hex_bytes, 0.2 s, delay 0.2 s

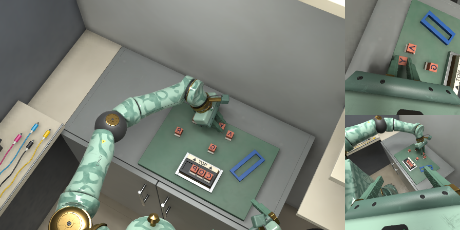R 112 1079 243, -38 65 65, 81 -10 58, 110. L 116 1426 647, 50 84 -22, -39 -1 -92, 21. Base. Camera 1470, -3 90 44, 100 4 0

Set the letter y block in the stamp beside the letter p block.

8008008008008008000008AD8596D68117FB80CFFC800800800
